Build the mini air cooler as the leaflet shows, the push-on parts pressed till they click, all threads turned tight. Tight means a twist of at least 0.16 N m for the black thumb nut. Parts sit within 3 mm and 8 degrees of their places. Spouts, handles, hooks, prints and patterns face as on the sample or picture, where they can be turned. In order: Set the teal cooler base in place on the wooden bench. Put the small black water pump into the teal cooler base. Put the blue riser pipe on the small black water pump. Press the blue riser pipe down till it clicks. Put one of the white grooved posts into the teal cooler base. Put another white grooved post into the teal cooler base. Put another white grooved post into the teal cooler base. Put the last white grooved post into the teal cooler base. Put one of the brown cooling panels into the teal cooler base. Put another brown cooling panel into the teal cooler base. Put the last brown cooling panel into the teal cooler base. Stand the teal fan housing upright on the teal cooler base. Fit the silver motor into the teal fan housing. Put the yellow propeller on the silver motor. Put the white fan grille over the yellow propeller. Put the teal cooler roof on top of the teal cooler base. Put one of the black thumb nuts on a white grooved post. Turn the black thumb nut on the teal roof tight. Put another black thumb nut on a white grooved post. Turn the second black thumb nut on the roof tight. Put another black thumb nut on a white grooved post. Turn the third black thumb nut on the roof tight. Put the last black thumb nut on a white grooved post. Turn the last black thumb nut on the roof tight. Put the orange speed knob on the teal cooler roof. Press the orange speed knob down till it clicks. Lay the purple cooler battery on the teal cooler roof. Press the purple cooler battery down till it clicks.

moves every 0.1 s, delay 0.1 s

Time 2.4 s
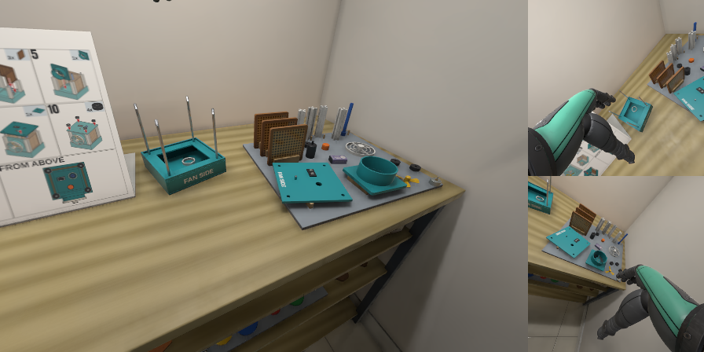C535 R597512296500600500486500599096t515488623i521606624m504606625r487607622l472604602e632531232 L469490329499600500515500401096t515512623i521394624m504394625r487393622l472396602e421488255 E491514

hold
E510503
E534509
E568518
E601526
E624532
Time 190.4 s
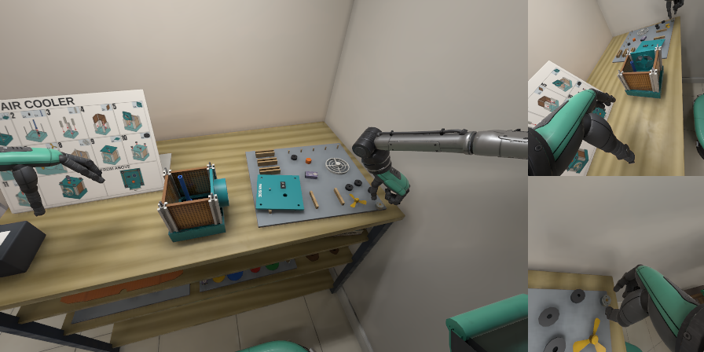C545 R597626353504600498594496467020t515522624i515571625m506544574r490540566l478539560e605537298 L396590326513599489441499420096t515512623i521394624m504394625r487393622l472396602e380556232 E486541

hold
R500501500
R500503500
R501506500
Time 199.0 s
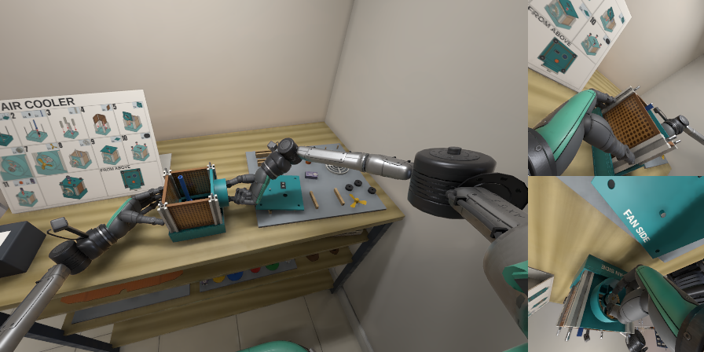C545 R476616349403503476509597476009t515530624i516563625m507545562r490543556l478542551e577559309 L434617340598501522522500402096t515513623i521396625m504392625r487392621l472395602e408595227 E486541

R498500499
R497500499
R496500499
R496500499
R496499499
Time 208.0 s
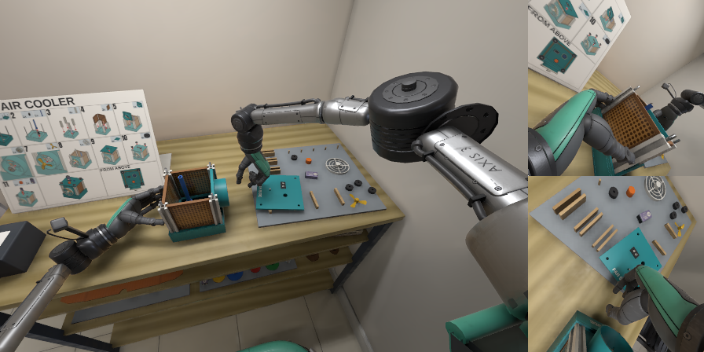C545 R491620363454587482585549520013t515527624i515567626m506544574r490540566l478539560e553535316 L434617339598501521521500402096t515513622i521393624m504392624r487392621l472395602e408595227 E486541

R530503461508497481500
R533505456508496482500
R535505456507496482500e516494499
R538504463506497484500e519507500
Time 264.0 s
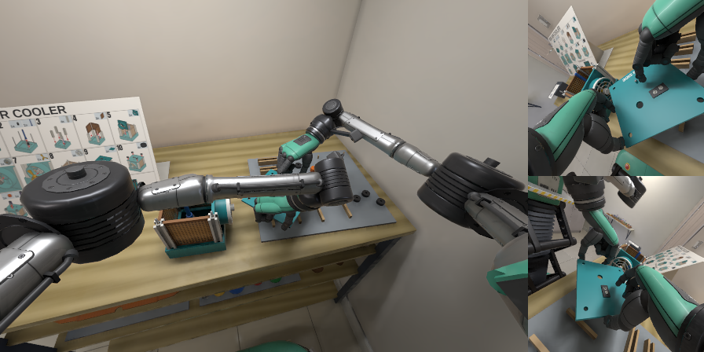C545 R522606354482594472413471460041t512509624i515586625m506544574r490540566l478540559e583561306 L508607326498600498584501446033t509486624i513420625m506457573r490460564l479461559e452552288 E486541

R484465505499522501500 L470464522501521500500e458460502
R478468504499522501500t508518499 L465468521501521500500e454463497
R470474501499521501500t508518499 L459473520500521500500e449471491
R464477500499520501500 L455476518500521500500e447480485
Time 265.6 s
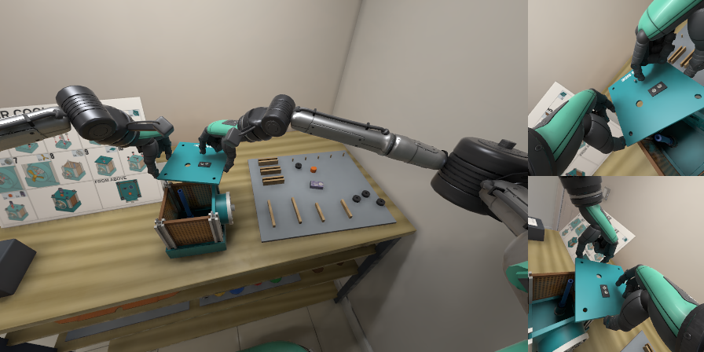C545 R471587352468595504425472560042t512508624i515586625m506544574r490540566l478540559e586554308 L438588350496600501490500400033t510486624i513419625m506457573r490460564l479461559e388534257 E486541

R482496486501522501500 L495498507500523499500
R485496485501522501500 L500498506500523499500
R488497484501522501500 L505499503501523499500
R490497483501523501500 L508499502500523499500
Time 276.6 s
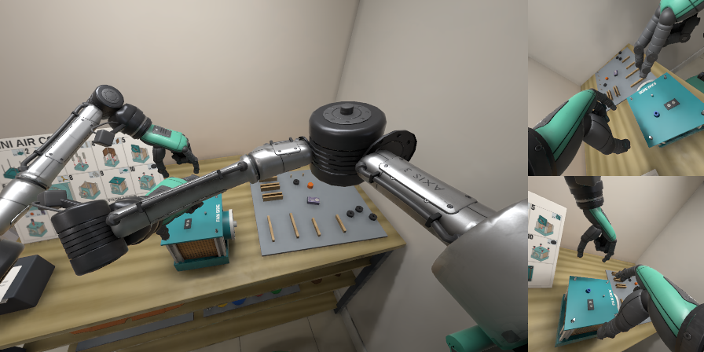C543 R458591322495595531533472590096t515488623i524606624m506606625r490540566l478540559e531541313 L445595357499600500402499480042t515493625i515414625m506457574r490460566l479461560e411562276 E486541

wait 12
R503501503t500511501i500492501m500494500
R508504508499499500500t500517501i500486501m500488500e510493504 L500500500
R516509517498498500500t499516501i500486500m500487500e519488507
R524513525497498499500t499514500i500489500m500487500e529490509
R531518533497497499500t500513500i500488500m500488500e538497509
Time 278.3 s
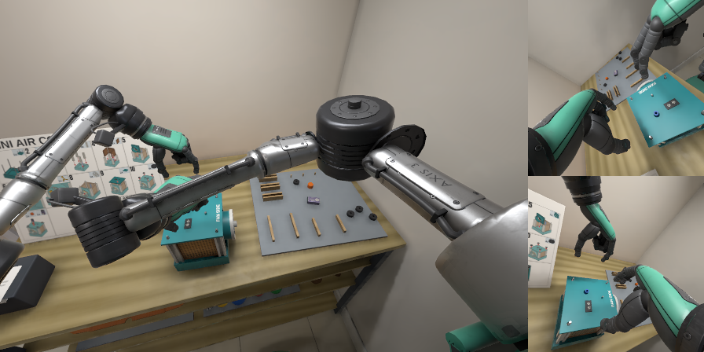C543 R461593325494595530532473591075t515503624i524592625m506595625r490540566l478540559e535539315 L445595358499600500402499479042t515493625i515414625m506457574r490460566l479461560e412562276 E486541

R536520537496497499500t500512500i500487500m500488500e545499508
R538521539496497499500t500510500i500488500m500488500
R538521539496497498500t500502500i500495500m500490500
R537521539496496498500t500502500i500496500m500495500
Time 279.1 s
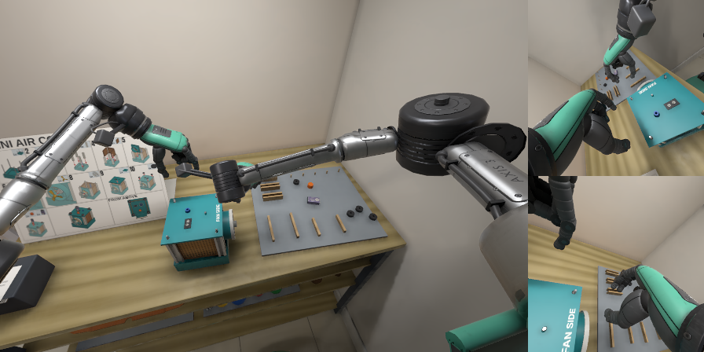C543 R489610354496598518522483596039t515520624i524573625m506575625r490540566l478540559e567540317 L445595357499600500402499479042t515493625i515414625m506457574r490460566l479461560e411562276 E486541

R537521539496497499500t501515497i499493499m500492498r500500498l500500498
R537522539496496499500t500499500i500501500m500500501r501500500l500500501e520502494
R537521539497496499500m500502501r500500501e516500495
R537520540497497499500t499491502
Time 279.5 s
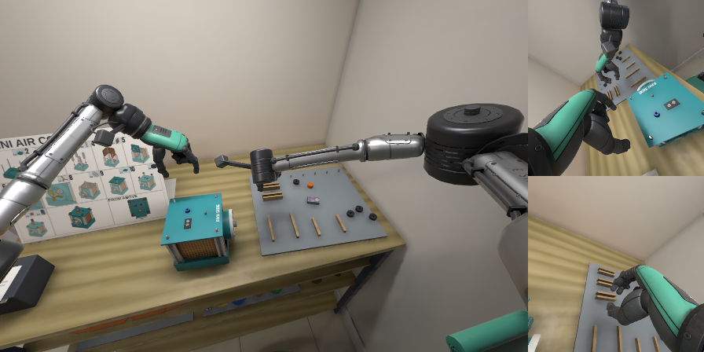C543 R504619370497599512517489598023t516530623i523568625m506569624r490540565l479540558e577542314 L445595357499600500402499479042t515493625i515414625m506457574r490460566l479461560e411562276 E486541

R537521539496497498500
R537521540496497499500
R537521539496496499500
R536522538497497499500
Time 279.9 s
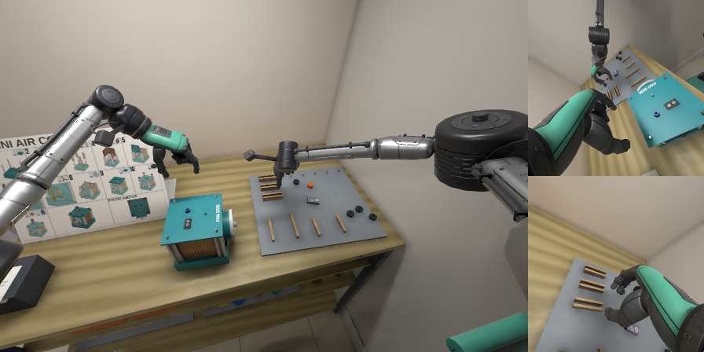C543 R517626384499600507513493599036t515521625i524572625m506572625r490540566l479540560e580545313 L445595357499600500402499480042t515493625i515414625m506457574r490460566l479461560e411562276 E486541

R534523536497497499500e487511502
R528524530497497499500
R521521524498498499500
R512519513
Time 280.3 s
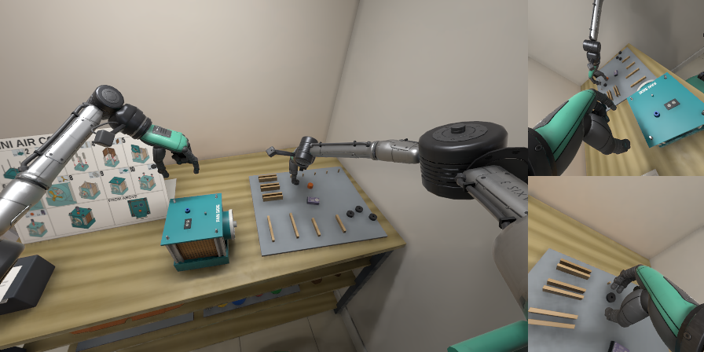C543 R531635399500600501508499600037t515521625i524572625m506573625r490540566l479540560e576549314 L445595358499600500402499480042t515493625i515414625m506457574r490460566l479461560e411562276 E486541

R505513507
R501507502
hold
hold
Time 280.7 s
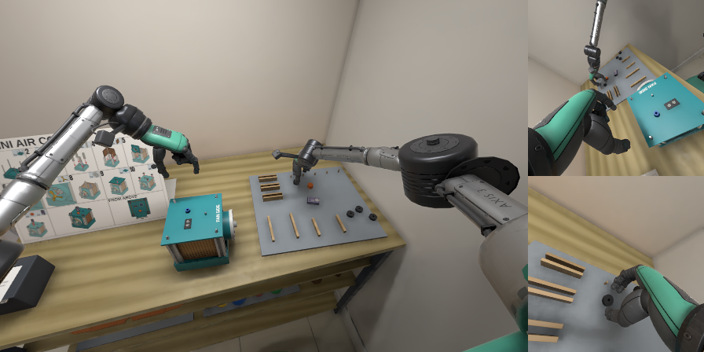C543 R536642404501600500507500600037t515521625i524572625m506573625r490540566l479540560e571554314 L445595357499600500402499480042t515493625i515414625m506457574r490460566l479461560e411562276 E486541

hold
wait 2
R499499500
hold
hold
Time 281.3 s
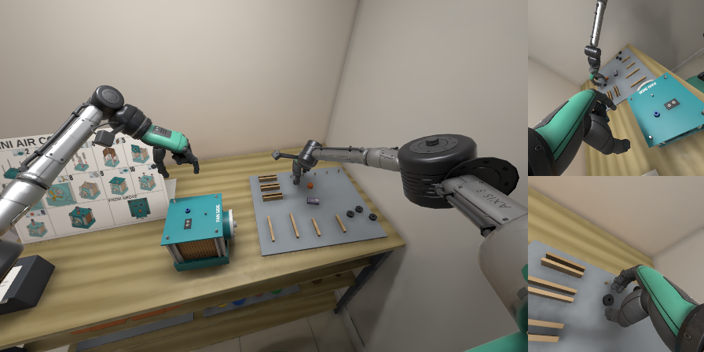C543 R536642404501600500507500600037t515521625i524572625m506573625r490540566l479540560e571554314 L445595358499600500402499480042t515493625i515414625m506457574r490460566l479461560e411562276 E486541

hold
R501501501
R501503501
R501506501
R501509501
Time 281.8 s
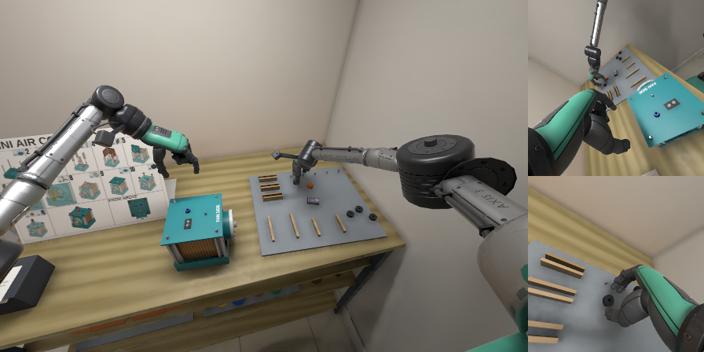C543 R536643404501600500507500600037t515521625i524572625m506573625r490540566l479540560e570555314 L445595358499600500402499480042t515493625i515414625m506457574r490460566l479461560e411562276 E486541

R501510501
R501510501
R500507501
R501505500
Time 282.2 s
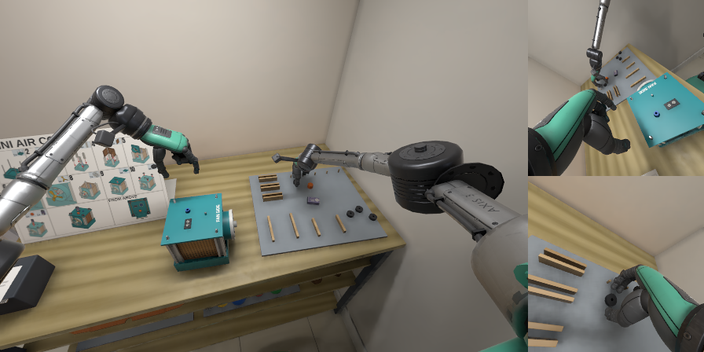C543 R536647405501600500507500600037t515521625i524572625m506573625r490540566l479540560e568558313 L445595358499600500402499480042t515493625i515414625m506457574r490460566l479461560e411562276 E486541

hold
hold
hold
Rt500507500i500496500m500495500
hold
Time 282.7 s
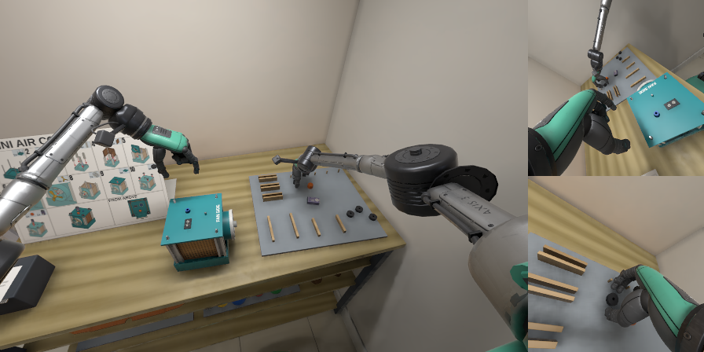C543 R537648405501600500507500600037t515521625i524572625m506573625r490540566l479540560e567559313 L445595358499600500402499480042t515493625i515414625m506457574r490460566l479461560e411562276 E486541

Rt500506500i500496500m500495500
Rt500505500i500496500m500495500
Rt500505500i500496500m500495500
Rt500505500i500496500m500495500
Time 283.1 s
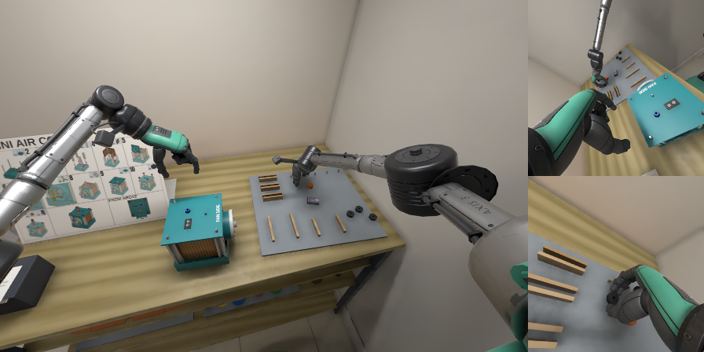C543 R537648405501600500507500600023t515528625i524567625m506566625r490540566l479540560e567559313 L445595358499600500402499480042t515493625i515414625m506457574r490460566l479461560e411562276 E486541

Rt500500499i500498500m500500499
Rt501508497m500497498r500500499l500500499
Rt501515495i499495498m500494497r500500497l500500497
Rt502519494i499493497m499491497l501500497
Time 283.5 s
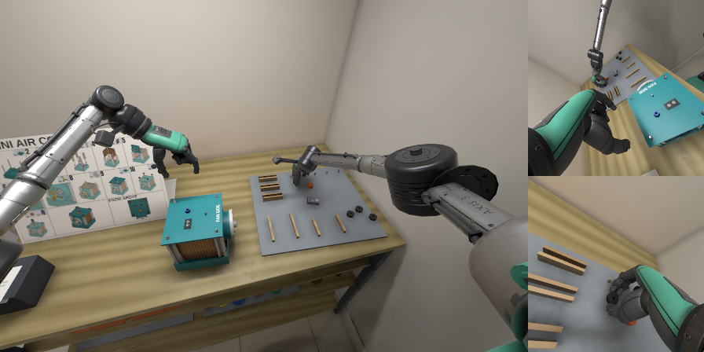C543 R537648405501600500507500600021t515529624i524565625m506565625r490540566l478540560e567559313 L445595358499600500402499480042t515493625i515414625m506457574r490460566l479461560e411562276 E486541

R500496500t501517495i499492498r500500497
R500491500r500500497l501501498
R500485500l501500498
R500484499r500500497l500500498
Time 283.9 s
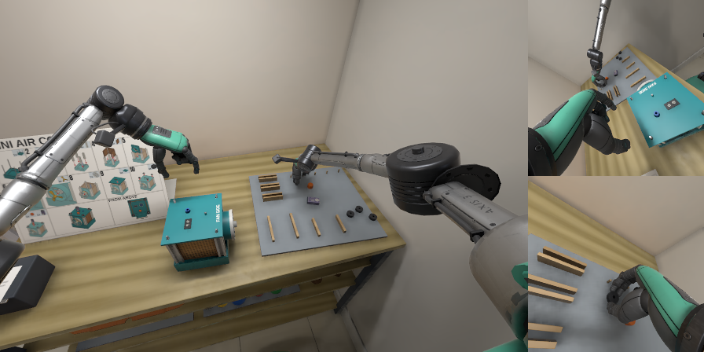C543 R537646405501600500507500600018t515532624i524565625m506564625r490540562l479540556e568558313 L445595358499600500402499480042t515493625i515414625m506457574r490460566l479461560e411562276 E486541

R500487499
R500493499r500501497l500500498
hold
Ri498491497r500501498l500501498
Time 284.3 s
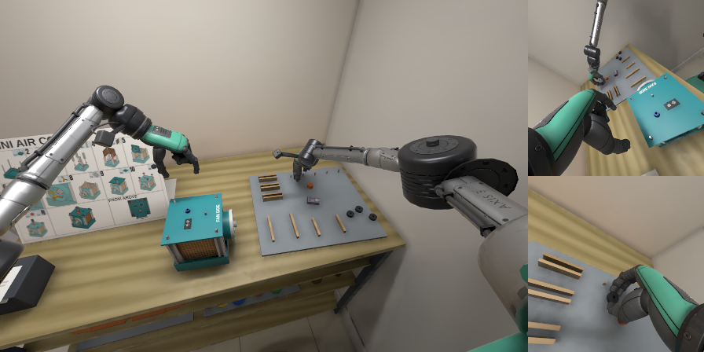C543 R537642405501600500507500600018t515532624i524565625m506564625r490540559l479540554e571555314 L445595358499600500402499480042t515493625i515414625m506457574r490460566l479461560e411562276 E486541

hold
Lt500499500i500503500
R500500500r500501499l500501499 L501500499500498499500t500493500i500509500
L501500498501495499500t500490500i500512500
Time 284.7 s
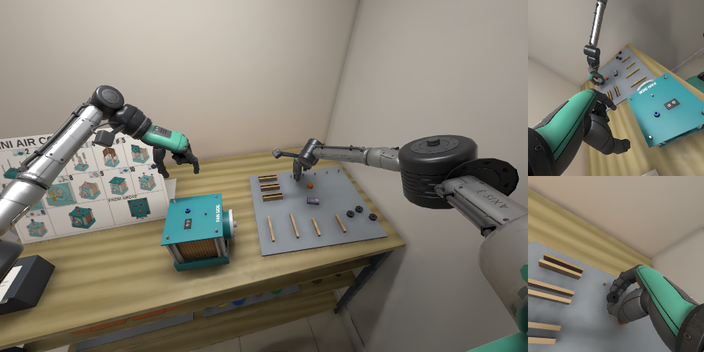C543 R537642405501600500507500600018t515531624i523565625m505564625r490541557l478541552e571555313 L445595358499600500402499480042t515493625i515415625m506457574r490460566l479461560e411562276 E486541

L501501496501491498500t500490500i500512500
Rr500501499 L500501495502487497500t500491500i500512500
L501502493502484496500t500491500i500512500
L502502492502481495500t500490500i500505500
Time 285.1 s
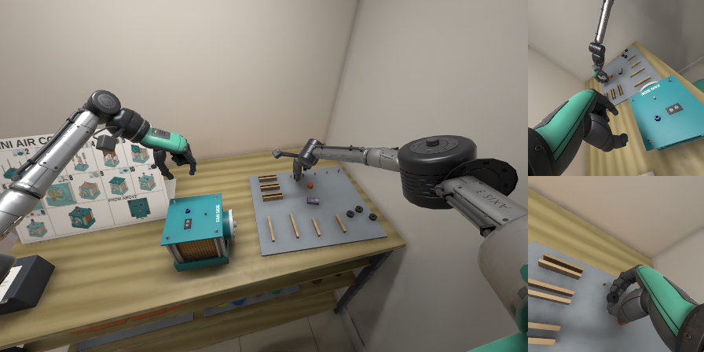C543 R537642405501600500507500600018t515531624i523565625m505564625r490542556l478542551e571555313 L446595356502600501405502469023t515481625i515429625m506457574r490460566l479461560e408566272 E486541

L503503492502480495500t500495500
L502503492502480495500t500493498i501509498r500500499l500500499
L502503492503480495500t500498500i500503500r500501500l501500500
L502503491503480495500t500495499i500504499r500501500
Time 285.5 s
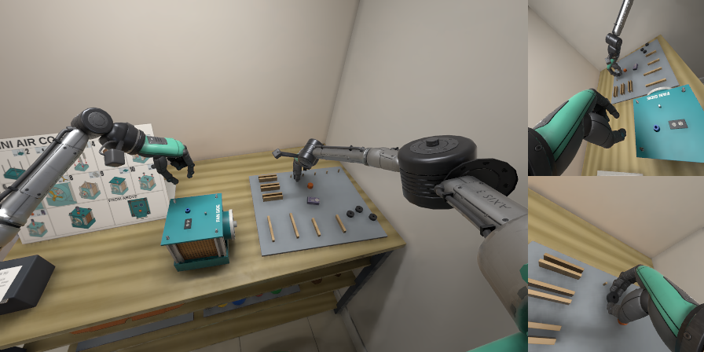C543 R537642405501600500507500600018t515531624i523565625m505564625r490543556l478542551e571555314 L447597354507600506417509445010t515472624i516437625m506457574r490460566l478461559e403572262 E486541

L503503491502480495500t501485496i502511496m500500498r500500498l500500498
L503502492502480495500t500501500i500499500m500500501r500499500l499500500
L503503492502480495500t501495499i501505499m500500499r500499499l500500499
L503503492503480495500t499506502i498492502m500500501r500500501l500500501
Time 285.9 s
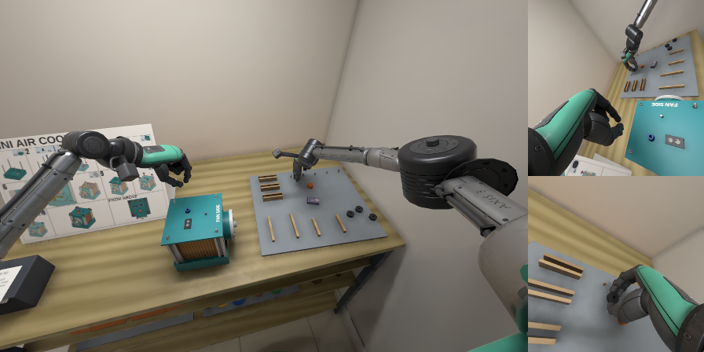C543 R537642405501600500507500600018t515531624i523565625m505564625r490543556l478542551e571555314 L448598351511599511434516427000t516462622i517446623m506457573r490460565l479461558e399577253 E486541

Rt500516495m501492497 L503503492503479495500
L502503492502479495500i499494502
L503503491502480495500
R499499500 L503503491502480496500t500501500
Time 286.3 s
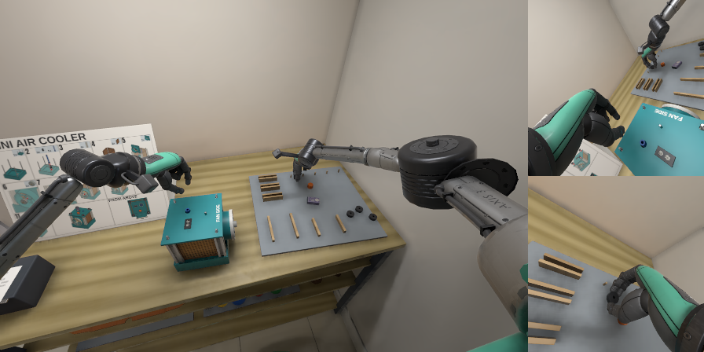C543 R537642405501600500507500600018t514531624i523565625m507564625r490543556l478542551e571555314 L449599348514597520462523411005t515468624i515439625m506457574r490460566l478461559e397581244 E486541

R495498499500498500500 L503503492502480496500
R488495498500496500500 L504503492502480495500
R477492495500492500500e497492503 L504503492502480495500
R466488492500489500500 L503504492502479496500
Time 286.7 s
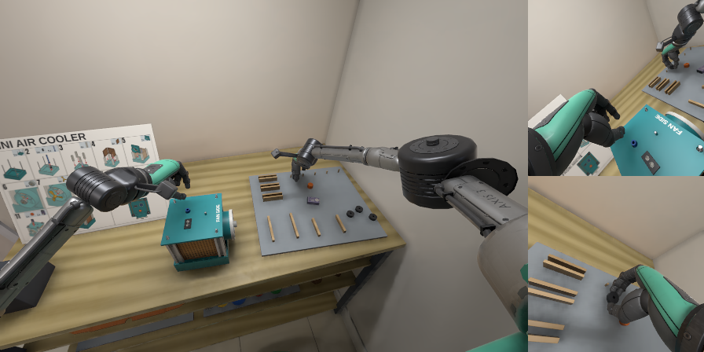C543 R534641404501600500505500600018t514531624i523565625m507564625r490543556l478542551e571554314 L451600345514595526489528405006t515469624i516438626m506457574r490460566l478461559e400587239 E486541

R455485489500485501500 L503503492502479496500
R449482488500483501500 L503503492502480495500
R446481488500482501500 L504503492503480495500
R446481488500482501500e484492504 L504504492503480496500
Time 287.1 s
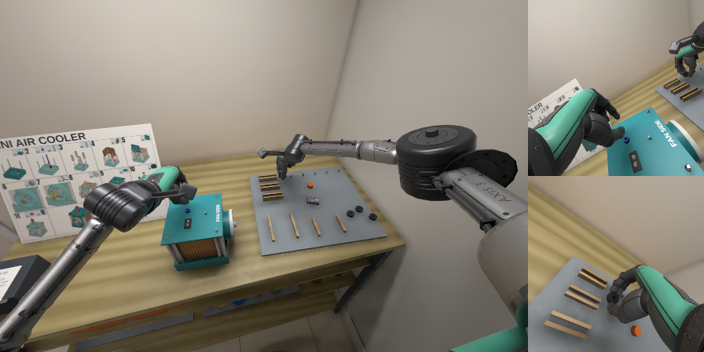C543 R518635401500600500486500599018t514531624i523565625m507564625r490543556l478542551e569551315 L452601342512594533519531407006t515469624i516438626m506457574r490460566l478461559e407594235 E486541

R446482487500483501500e481492504 L504503492502480496500
R446482487500483501500e479494503 L504503493502480496500
R447481486500482501500e479496502 L504503493502480496500
R449481484500482501500t502516496m499492497e480496501 L504503492502480496500
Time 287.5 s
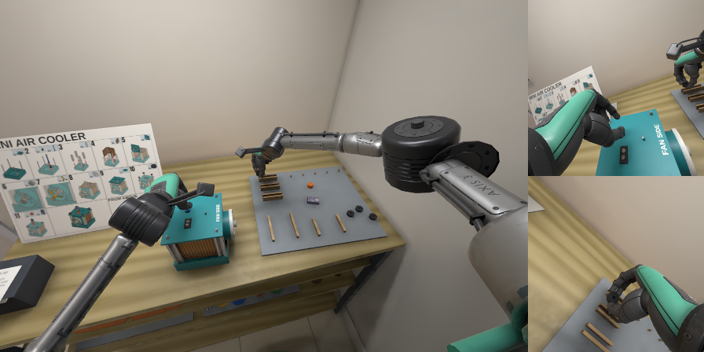C543 R496628396499600500462500593018t514531624i523565625m507564625r490543556l478542551e561548316 L453602339508592539546532417006t515469624i516438626m506457574r490460566l478461559e417600234 E486541

R452482478500482501500e484495501 L505503492502480495500
R454482473500482501500e489494500 L505503492502479495500
R458482467500482501500e495493500 L505503493502479496500
R461481462500483501500e497492501 L504503493502480496500
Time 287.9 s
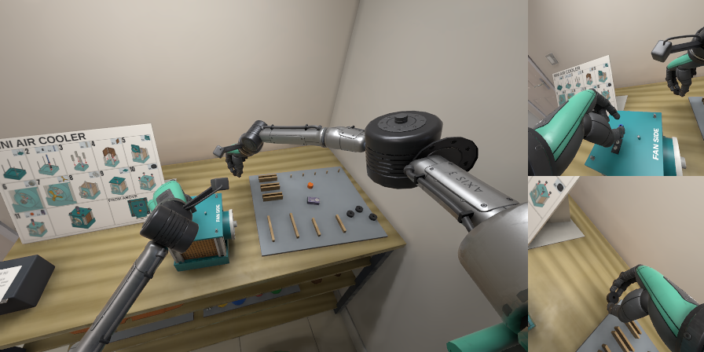C543 R477621387499600500440499580018t514531625i523565625m506564625r490543556l478542551e554546317 L455603336502590544569531434006t515469624i516438626m506457574r490460566l478461559e427604234 E486541

R463481460500483501500e497492501 L504503493502480496500
R463482459500482501500e496493500 L504504492502480495500
R462482459500482501500e492494500 L504506493502481496500
R462482459500482501500e490495499 L503509494502483496500
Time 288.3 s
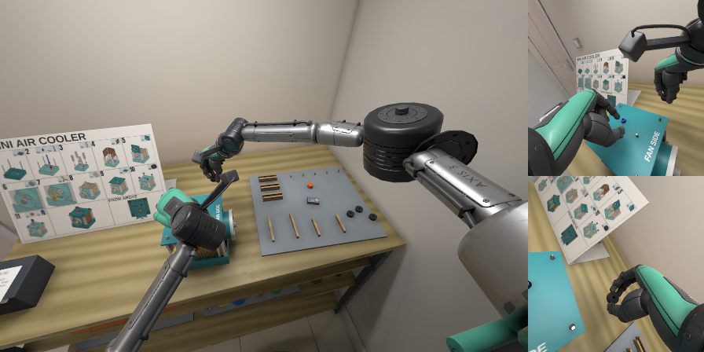C543 R461614372498600500423498564018t514531625i523565625m506564625r490543556l478542551e553543317 L456605333495588546586527458006t515469624i516438626m506457574r490460566l478461559e437606235 E486541

R463483460500483501500e486496499 L503512496502487497500
R465486462499484501500e484498498 L502515497501491498500
R471492467499486501500e485501498 L501516498500495499500
R478499475500489501500 L500513499
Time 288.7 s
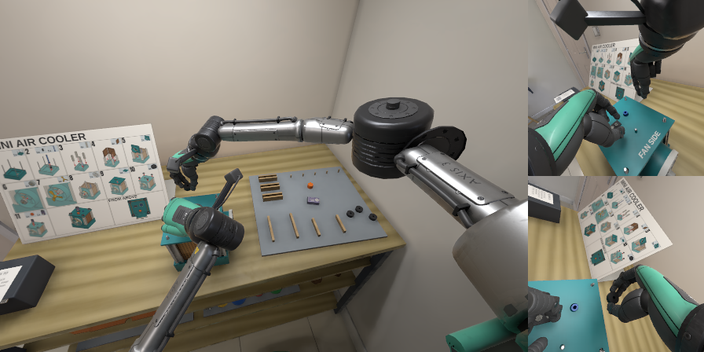C543 R448608358497600500411497546018t514531625i523565625m506564625r490543556l478542551e547542317 L457608331490587548594524475006t515469624i516438626m506457574r490460566l478461559e444607235 E486541

R487504486500493501500 L500508500
R493506493 L500505500
R498506499 Lt499502501
hold
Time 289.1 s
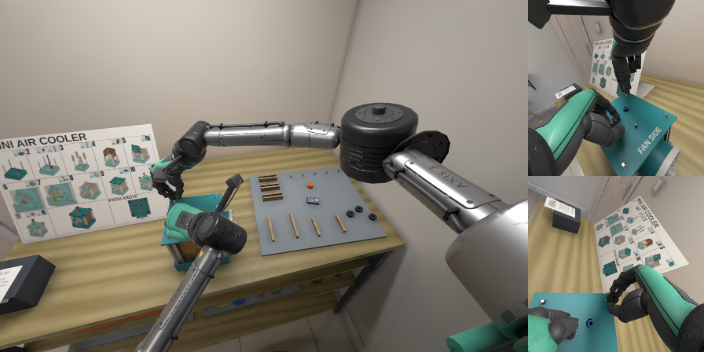C542 R440608349496600499406497533018t514531625i523565625m506564625r490543556l478542551e543543317 L457612331489587548595524478004t516467623i516438626m506457574r490460566l478461559e444607235 E486541

hold
L499504501t498504502
Lt498505502
hold
R500500501 Lt497506501
R500500502 Lt497507501
hold
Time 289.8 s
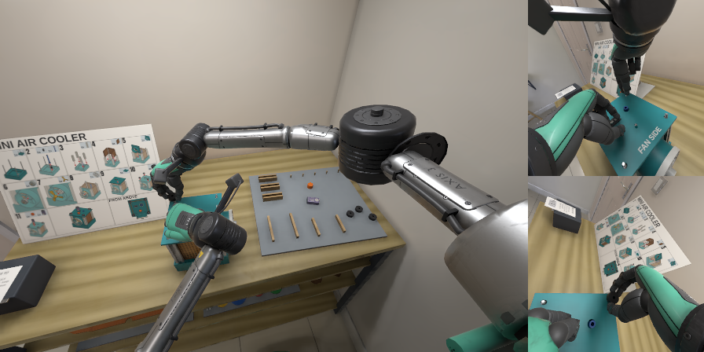C542 R440609349496600498406496533018t514531625i523565625m506564625r490543556l478542551e543544317 L457612331489587548595524478003t516466624i516438626m506457574r490460566l478461559e444607235 E486541

Lt496508501
hold
Lt496508501
Lt496508501
L500506501t496509501
L500509501
L500512501t496509502
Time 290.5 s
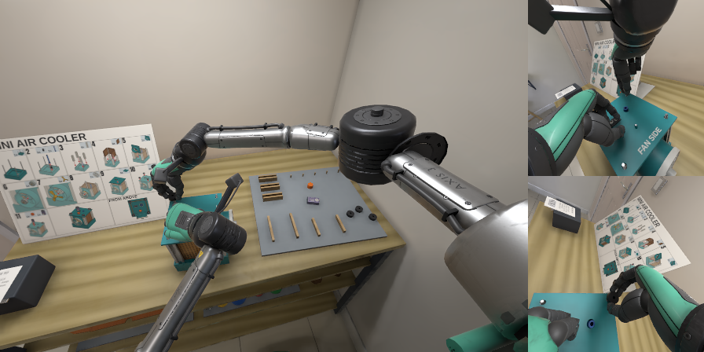C542 R440609349496600498406497533018t514531625i523565625m506564625r490543556l478542551e543544316 L457612331489587548595524478004t516467624i516438626m506457574r490460566l478461559e444607235 E486541

R500501501t503517494 L499514501t495510502
hold
Lt494513503
Lt493514503
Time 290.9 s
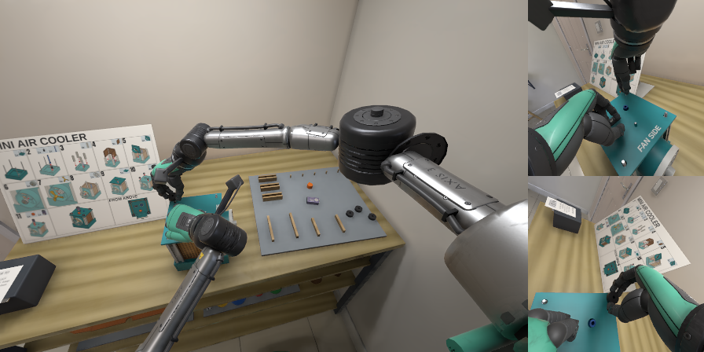C542 R440609349496600499406496533018t515531624i523565625m506564625r490543556l478542551e543544317 L457613331490587549595524478002t517464623i516438626m506457574r490460566l478461559e444607235 E486541

Rt501516495 Lt492515503
L498513502t492516503
R499501502500500499500 Lt491517503
R498501502501500497500 L498515502t491518503
R498501503501500495500 L498517503t490519503
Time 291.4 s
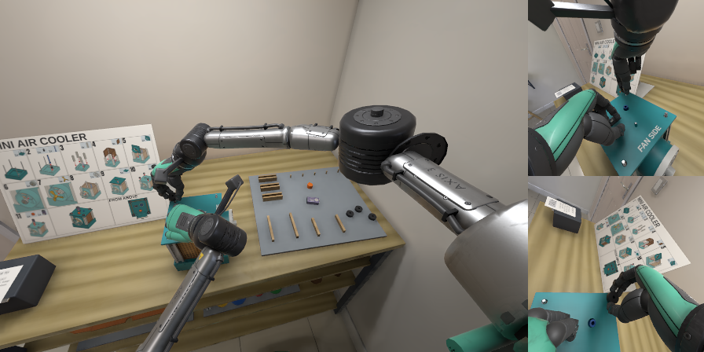C542 R440609349496600499406497533018t515531624i523565625m506564625r490543556l478542551e543544317 L457613331490587549595523478002t517464623i516438626m506457574r490460566l478461559e444607234 E486541

R498501503501500496500 Lt490520503
Lt489521503
Lt488522502
L498518503t488523502
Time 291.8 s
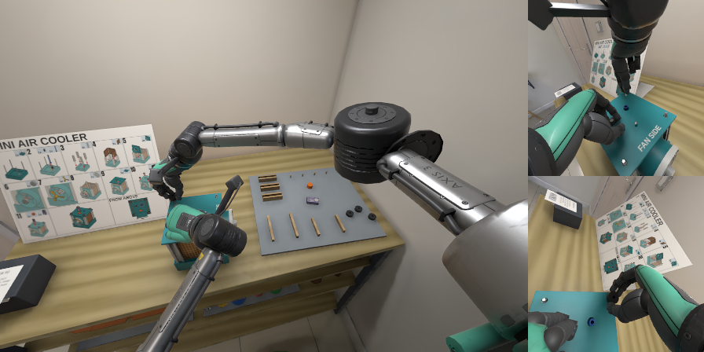C542 R440609350501600501406501533018t515531624i523565625m506564625r490543556l478542551e540543317 L457613332490586549595523478001t518464624i516438626m506457574r490460566l478461559e444607235 E486541

Lt487524502
Lt487525502
R498502503 Lt486526502
R497503503 Lt486527502
Lt485527502
